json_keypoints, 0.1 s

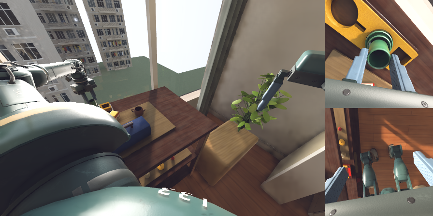R 415 -38 332, 0 0 -100, 0 -100 0, 110. L 198 765 107, 0 0 -100, 96 27 0, 36. Base. Head 43 39. Camera 92 59 494, 57 53 -63, 68 -73 0
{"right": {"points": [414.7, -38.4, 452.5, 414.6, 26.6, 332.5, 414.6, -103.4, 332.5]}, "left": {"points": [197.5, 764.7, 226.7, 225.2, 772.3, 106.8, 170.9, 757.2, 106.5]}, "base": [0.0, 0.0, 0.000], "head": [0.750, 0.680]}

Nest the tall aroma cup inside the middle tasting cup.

{"right": {"points": [414.6, -38.6, 452.5, 414.6, 26.4, 332.6, 414.6, -103.6, 332.5]}, "left": {"points": [197.8, 764.3, 214.3, 208.1, 767.1, 94.4, 188.8, 761.7, 94.3]}, "base": [0.0, -0.2, 0.000]}
